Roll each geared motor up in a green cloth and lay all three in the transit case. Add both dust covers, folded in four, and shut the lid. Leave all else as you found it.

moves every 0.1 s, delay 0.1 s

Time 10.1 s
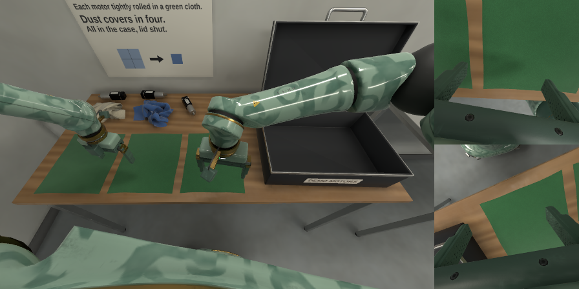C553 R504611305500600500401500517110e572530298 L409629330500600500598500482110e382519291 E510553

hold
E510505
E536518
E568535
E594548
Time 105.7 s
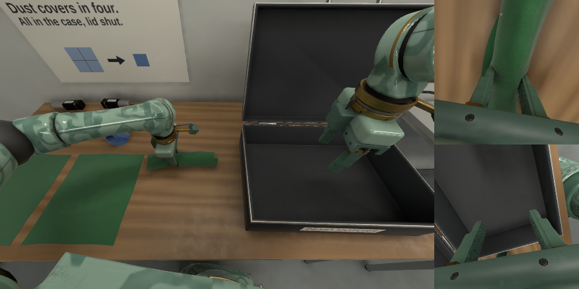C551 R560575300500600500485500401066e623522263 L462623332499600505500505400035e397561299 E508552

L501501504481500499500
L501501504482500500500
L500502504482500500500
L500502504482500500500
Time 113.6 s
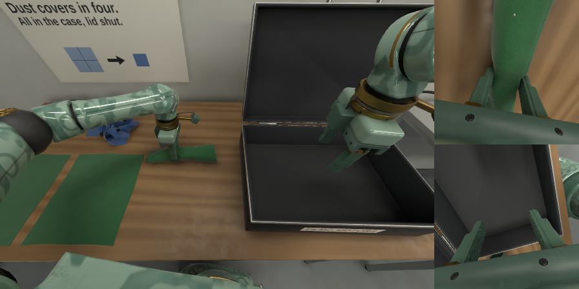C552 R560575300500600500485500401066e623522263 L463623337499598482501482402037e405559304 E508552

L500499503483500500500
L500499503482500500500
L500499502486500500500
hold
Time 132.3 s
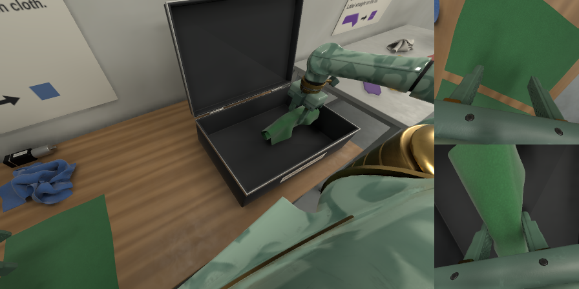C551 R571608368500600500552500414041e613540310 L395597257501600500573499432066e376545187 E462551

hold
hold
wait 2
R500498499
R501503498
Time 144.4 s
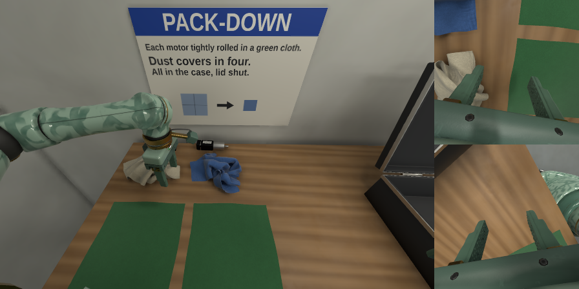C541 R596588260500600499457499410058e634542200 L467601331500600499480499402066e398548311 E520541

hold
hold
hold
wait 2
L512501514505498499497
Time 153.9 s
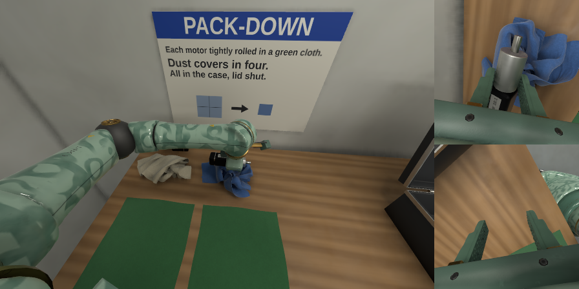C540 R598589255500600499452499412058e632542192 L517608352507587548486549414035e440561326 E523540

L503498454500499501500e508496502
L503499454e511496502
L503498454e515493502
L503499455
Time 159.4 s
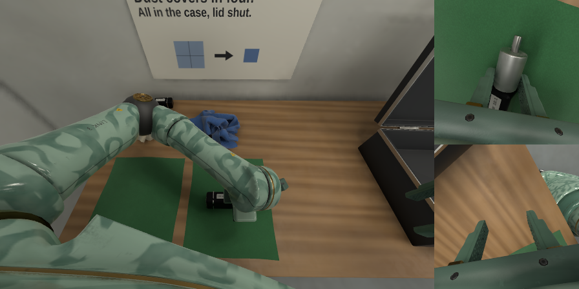C554 R594584268500600499461499408058e635537209 L515623287499598520500520402035e457567318 E517554

hold
hold
L500498500
L500498500500500501509
hold
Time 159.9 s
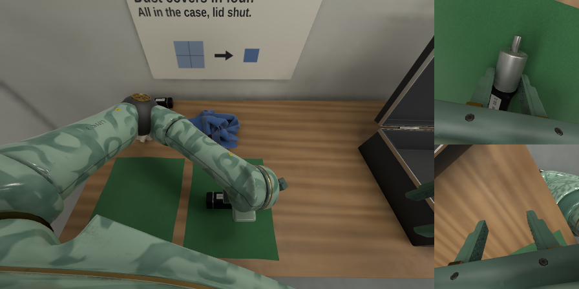C554 R594583268500600499461499408058e635537209 L515623287500598520500520402035e456567318 E517554

L500500499500501500510
L500501499500501499505
hold
L500500499501500500507
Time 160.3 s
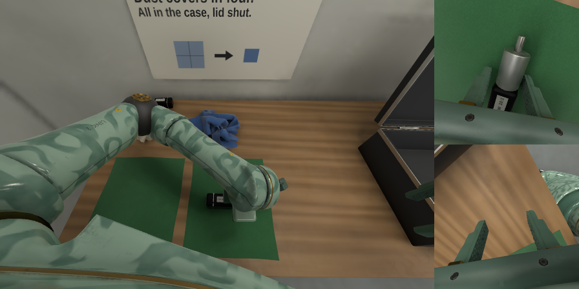C554 R595583268500600500461499408058e635537209 L515623287500598520499520402040e456567318 E517554

L500500499500500500514
L500499498500500500500
L500497498
L500488498
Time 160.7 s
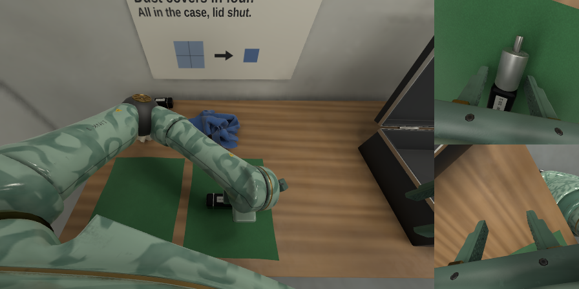C554 R594583268500600499461499408058e635537209 L515623287500598520499520402054e457567318 E517554

L500476498
L500470498
L500471498
L500481498
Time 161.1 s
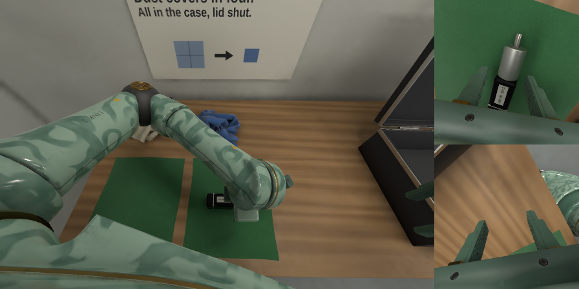C554 R595583268500600499461499408058e635537209 L515615286500598520499520402054e459559321 E517554

hold
L499499500
hold
L499499501e497504500
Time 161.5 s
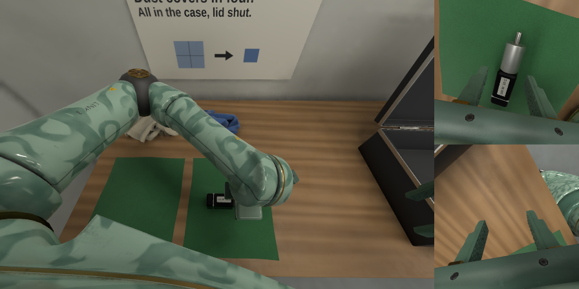C554 R594583268500600499461499408058e635537209 L515610286500598520499520402054e460554322 E517554

L491496511
L482493524501500500500
L476491531
L476492531501500500500
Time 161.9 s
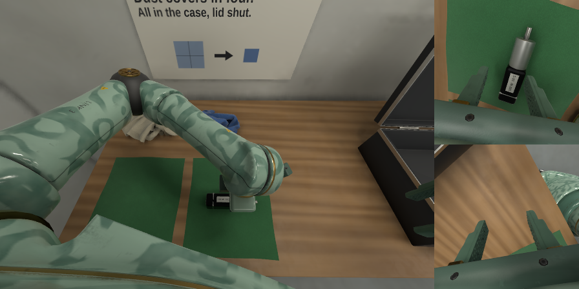C554 R594584268500600500461499408058e635537209 L511608291500598521499521402054e453554323 E517554

L476492532502499500500e460498502
L477491532e461499499
L476491531502500500500e462498497
L476491531e464497496
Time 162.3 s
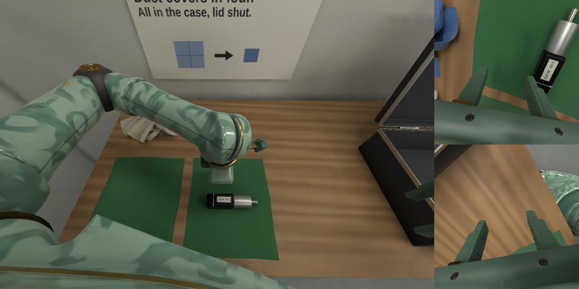C554 R594583268500600500461499408058e635537209 L501605305500598522500522402054e436553324 E517554

L476492531e465498494
L476492531502499501500e468497493
L474494531
L472496529503500500500
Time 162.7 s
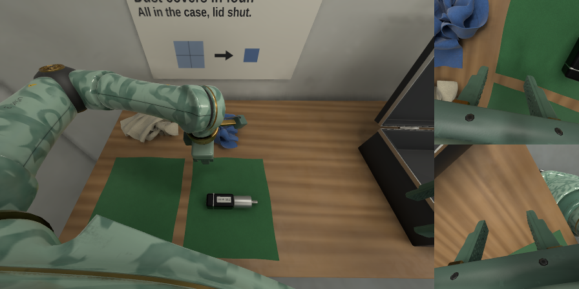C554 R595583268500600500461500408058e635537208 L491601318500597524500524403054e421552321 E517554

L470498529503500500500
L469498529504500500500
L470498529504500500500
L470498528503500500500
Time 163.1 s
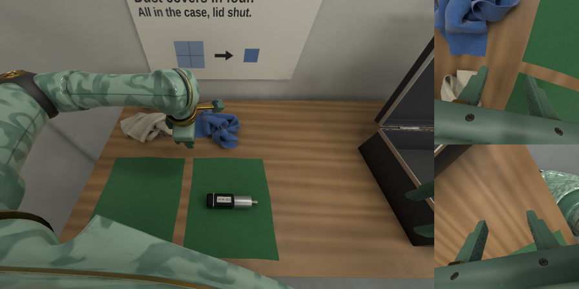C554 R595583268500600500461499408058e635537208 L479600331500596528500528404054e406552316 E517554

L470498528503500500500
L470498529503500500500
L470498529503500500500
L470497529504500500500
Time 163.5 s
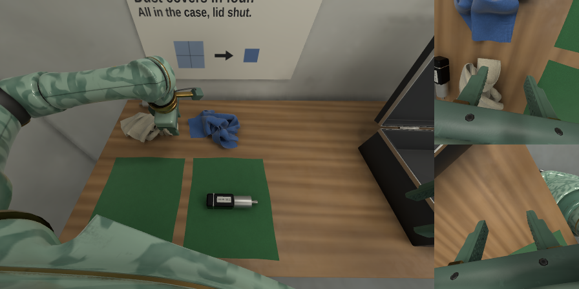C554 R595583268500600500461499408058e635537209 L466599343500595532500532405054e396552309 E517554

L470497528504500500500
L470497528503500500500
L470498529503500500500
L469499529504499500497
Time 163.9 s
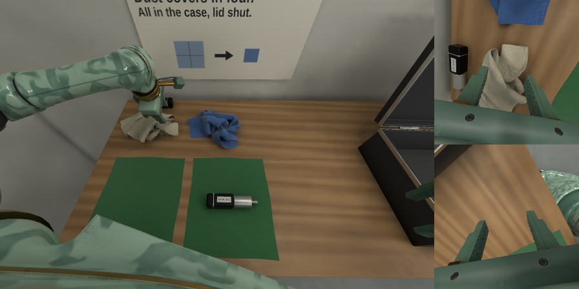C554 R595583268500600500461499408058e635537209 L453598356500593536500536407054e389550303 E517554

L471506532505499500500
L473516535505500500500
L474521537505500500500
L474522537505500500497
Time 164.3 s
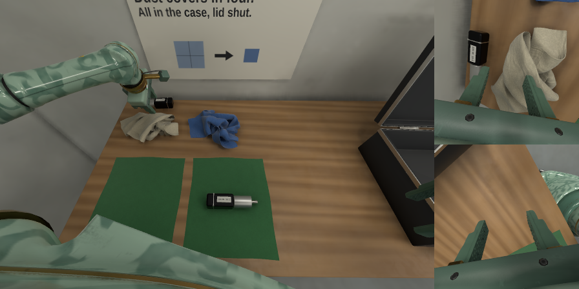C554 R595583268500600500461500408058e635537209 L441601370500591541500541409051e386551300 E517554

L474521537505500500500
L475520536505500500500
L484513523504500500500
hold
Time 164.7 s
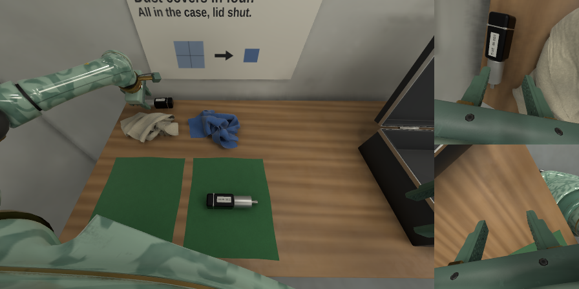C554 R595583268500600500461500408058e635537209 L430610386500589546500546411048e388555301 E517554

L500500500
hold
L500501501
L501507507500498500500
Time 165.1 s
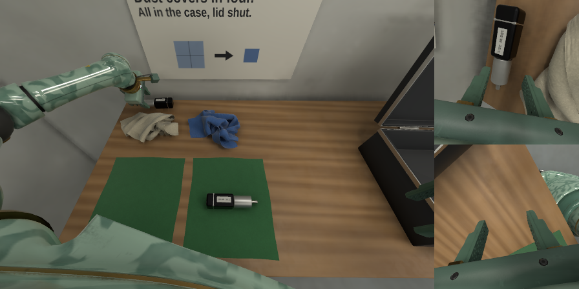C554 R595583268500600500461500408058e635537209 L428612388500588548500548412048e388556302 E517554

L501514513500495500500
L501512510
L500505504
hold
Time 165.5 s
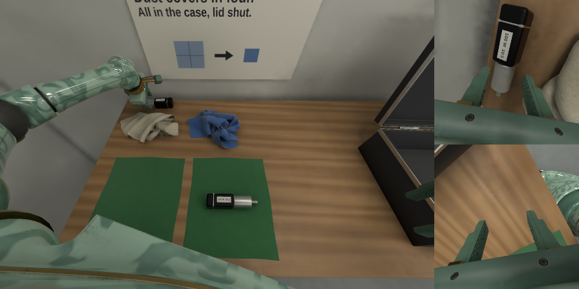C554 R594583268500600499461499408058e635537208 L429616392498588548504548412048e392558304 E517554

hold
hold
hold
L500499500
hold
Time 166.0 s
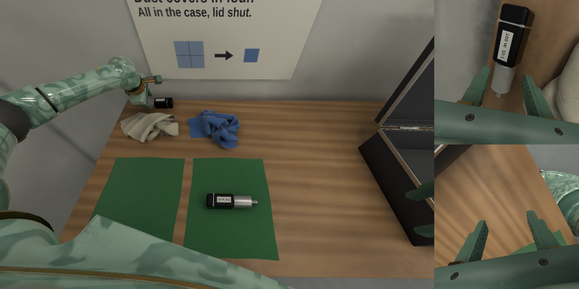C554 R595583268500600499461499408058e635537209 L428616392498588548504548412048e392558304 E517554

L501499500
hold
L500499500
hold
L500500500
L500503501
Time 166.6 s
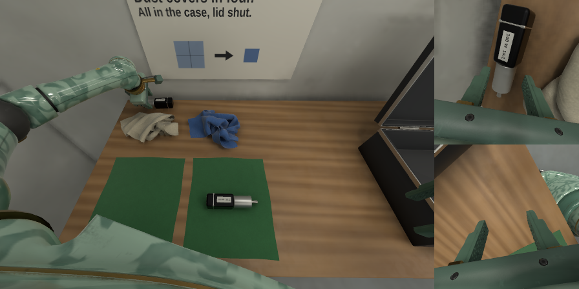C554 R595583268500600499461499408058e635537209 L429616392498588548504548412048e392558304 E517554

L500505502500499500500
L499505502
L499504502
L499504502
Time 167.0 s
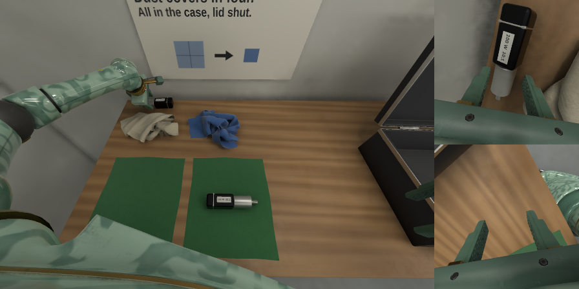C554 R595583268500600499461499408058e635537209 L428618393498588548505548412048e393559305 E517554

L500504503
L499505503
L499505502
L500504502
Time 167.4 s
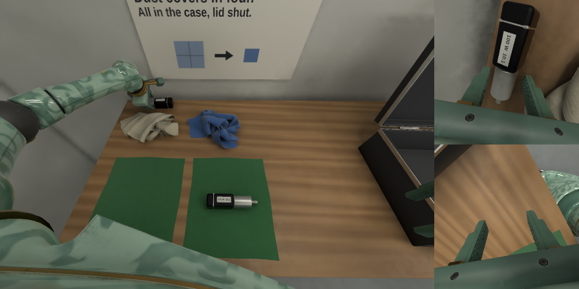C554 R595583268500600499461499408058e635537209 L428620395498588548505548412048e395560305 E517554

L500504502
L500505502
L499505502
hold
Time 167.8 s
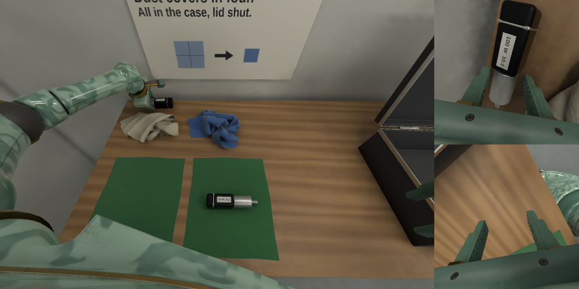C554 R595583268500600499461499408058e635537209 L428622396498588548505548412048e396561306 E517554

hold
L500500501500500501495
L500501501501500501490
L500502501
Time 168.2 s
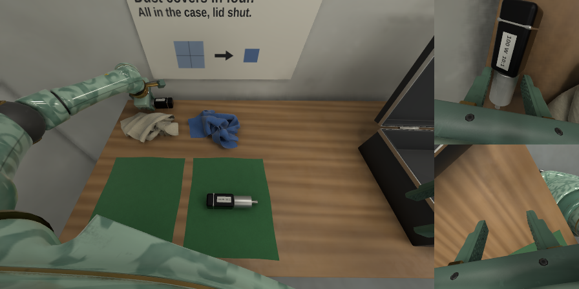C554 R595583268500600500461500408058e635537209 L428623396497588548505548412038e397562306 E517554

L500502501500501500500
hold
hold
hold
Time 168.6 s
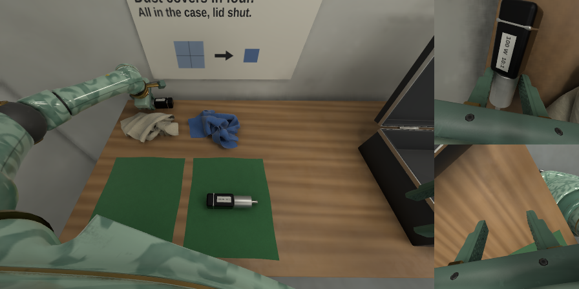C554 R595583268500600500461500408058e635537209 L428623396497588548504548412038e397562307 E517554

L500501500500500500497
hold
L500501500500499500497
L500501500
L500501500500500500497
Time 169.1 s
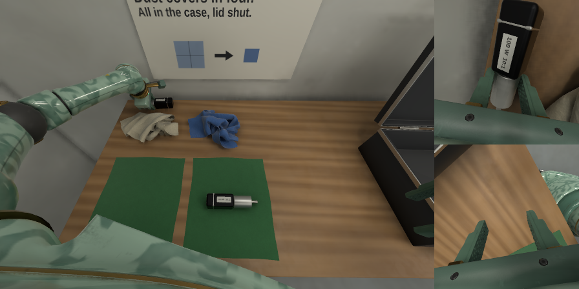C554 R595583268500600499461499408058e635537209 L428623397497588548504548412035e397562307 E517554

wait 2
L500501500500500500494
hold
L500501500500500500490
L500501500500501500490
hold
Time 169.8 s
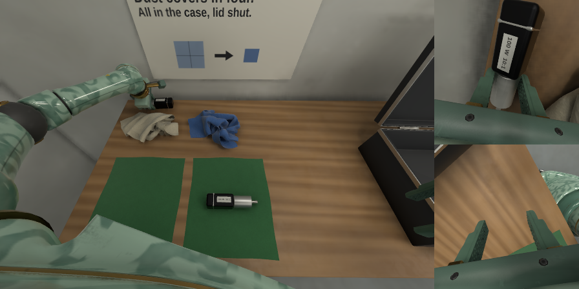C554 R595583268500600500461500408058e635537209 L428623397497588548504548412035e397562307 E517554

L500501500500500500500
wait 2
L499498500
L499494499
L499490499
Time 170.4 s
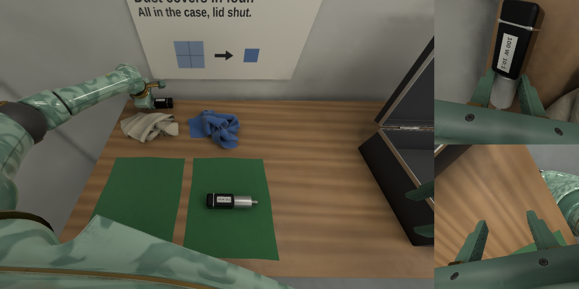C554 R595583268500600499461499408058e635537208 L428623396497588548504548412035e397562306 E517554

L500486499
L501481496
L501475493
L501474492500499498500
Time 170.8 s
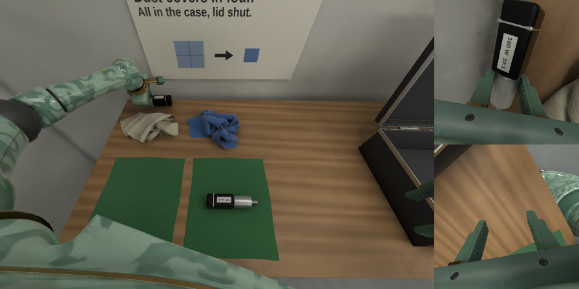C554 R595583268500600499461499408058e635537208 L428618395497588548503548412035e396560306 E517554

L501475492
L501477487
L501477481
L501478477
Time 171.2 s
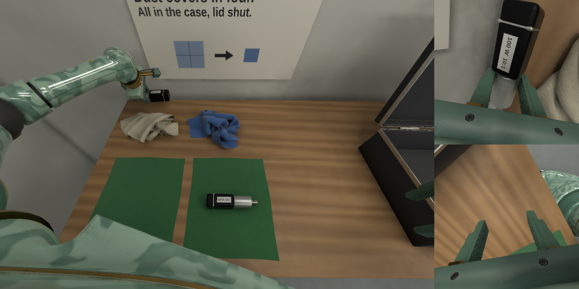C554 R595583268500600499461499408058e635537208 L428609390497588548505548412035e391556304 E517554

L501480479
L501487486
hold
L501497499
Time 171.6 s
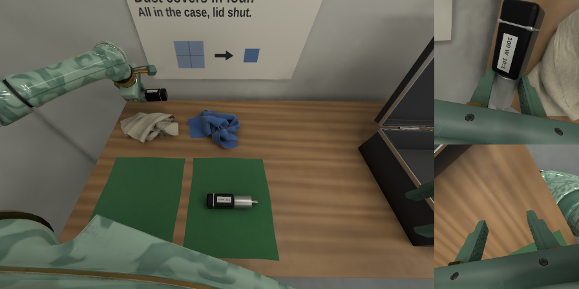C554 R595583268500600499461499408058e635537209 L429603384497588548505548412035e386553300 E517554

hold
L501497496
L501497482501501499500
L502497466
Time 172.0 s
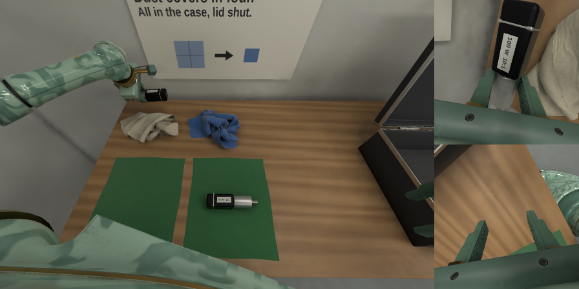C554 R595583268500600499461499408058e635537208 L429603382497588548505548412035e386552300 E517554

L502496457
L503497456500501499500
L504497457
L504497457
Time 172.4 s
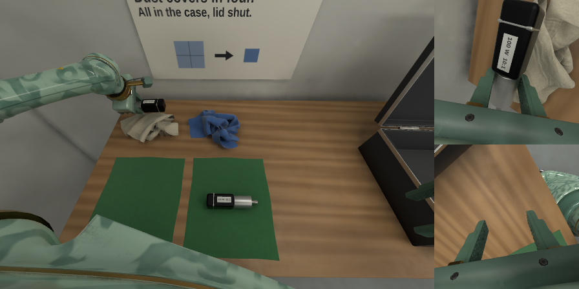C554 R595583268500600499461499408058e635537208 L430602365499587549503549413035e378548291 E517554

L503497457500501500500
L503497457
L503497457500501499500
L503498460
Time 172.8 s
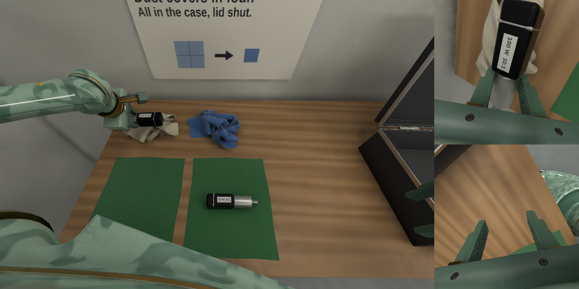C554 R595583268500600499461499408058e635537208 L431602347499587549502549413035e372543283 E517554

L502498474
hold
hold
L500498500
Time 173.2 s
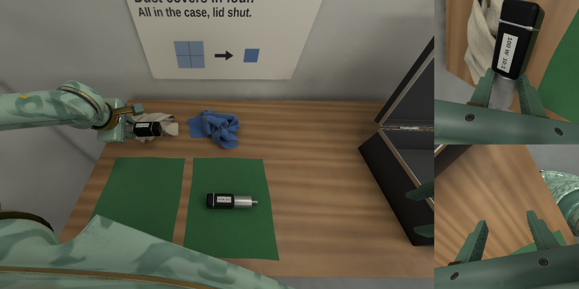C554 R595583268500600499461499408058e635537209 L432602339499587549502549413035e370539278 E517554

hold
L502498500 B499500501
L504498502500501499500 B498501502
L506497503 B498502504
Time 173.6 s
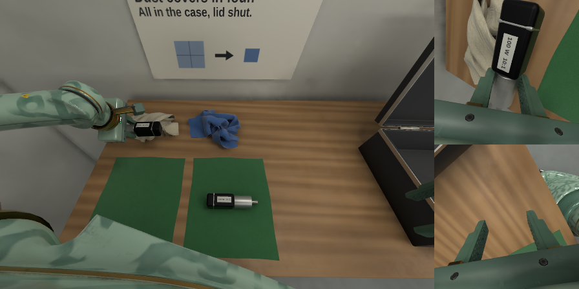C554 R595583268500600499461499408058e635537208 L432602339499588548502548413035e370539278 E517554

L509497504500501499500 B497503505
L512498506501502500500 B495503507
L514498507501502500500 B494504508
L516498507501502499500 B493505510
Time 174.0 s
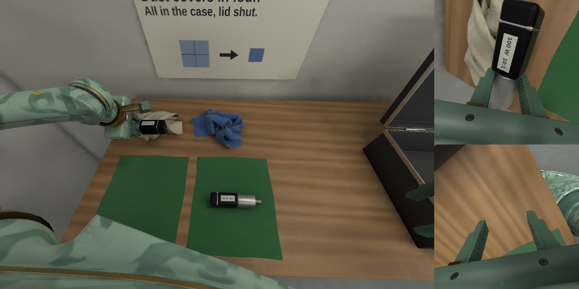C554 R595583268500600499461499408058e636537208 L436602341500587548500548413035e372542282 E517554

L518498509500502499500 B492505511
L520498510500503499500 B491506512
L523497511500503499500e514511519 B491507514
L525497512501503499500e517511521 B490507515
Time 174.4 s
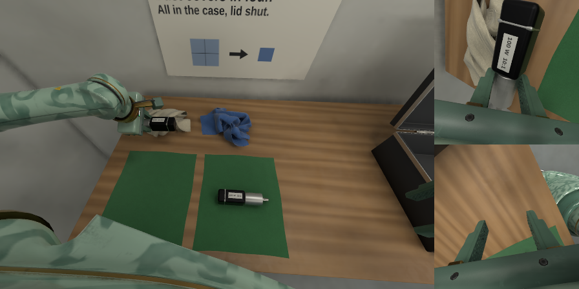C554 R594583268500600499461499408058e636537208 L444602346502588548496548412035e377548290 E517554

L526498512501503499500e519511521 B489507516
L528498512501504499500 B488508517
L529497512500504499500 B487508518
L530497513500504499500 B487509518
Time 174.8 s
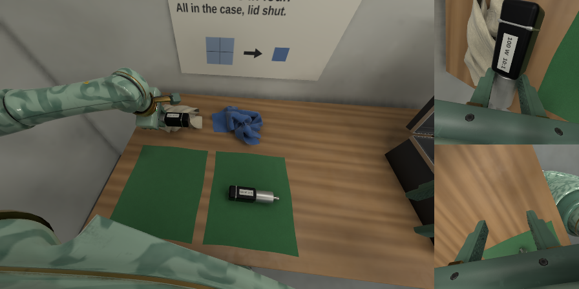C554 R595583268500600499461499408058e636537208 L455602352504587548492548413035e385553299 E517554

L532497513501504499500 B487509519
L533498513501504499500 B486509519
L534498513500504499500 B486509520
L535497511500504499500 B486510520
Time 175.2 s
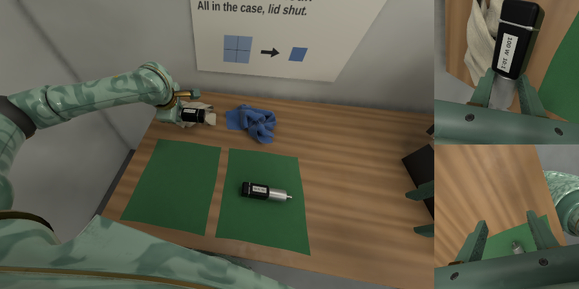C554 R594583268500600499461499408058e636537208 L469602358507588548487548413035e397558308 E517554

L535497512501504499500 B486510521
L535498511501504499500 B486509521
L535497510501504499500 B486509520
L535496510501504499500 B486510519
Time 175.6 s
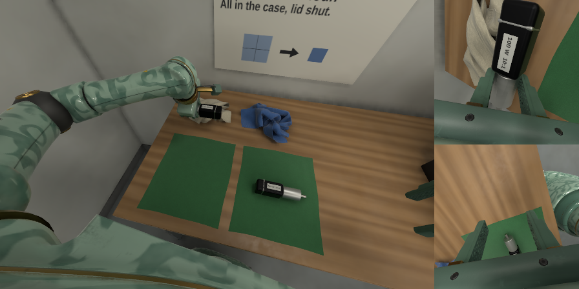C554 R595583268500600499461499408058e636537208 L484602363510588547483548414035e410561315 E517554

L534497510500504499500 B486510520
L532497509500504498500 B486509519
L532497508501504498500 B487508518
L532497506501504499500 B488508518
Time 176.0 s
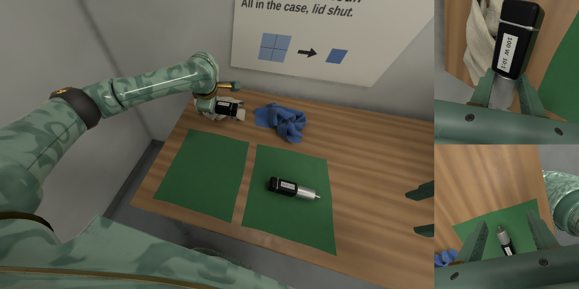C554 R595583268500600499461499408058e636537208 L499602368513588546478548415035e424563319 E517554

L531497506500504499500 B488508517
L527497506500503499500 B488508516
L526497505501503499500 B489507515
L524497504501503499500 B491506514
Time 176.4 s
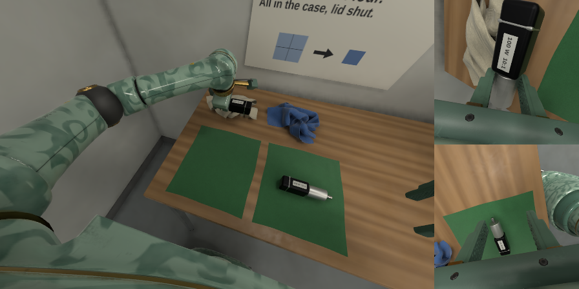C554 R595583268500600499461499408058e636537208 L511602371515588545473548416035e435563322 E517554

L523497504501503499500 B491506513
L520497503 B492506511
L516497502500502499500 B493505509
L514497502500502499500 B494504508
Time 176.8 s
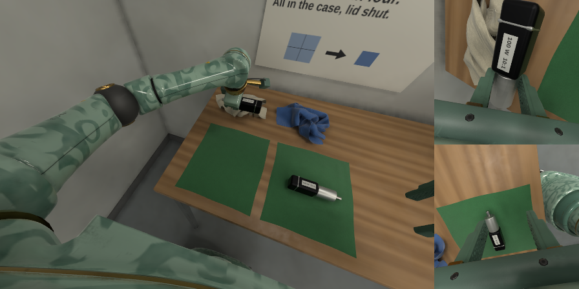C554 R595583268500600499461499408058e636537208 L521602372516587546471548418035e444563322 E517554

L512497501 B495503507
L510497500500501499500 B497502506
L506498500500501499500 B497502504
L504497500 B498501502
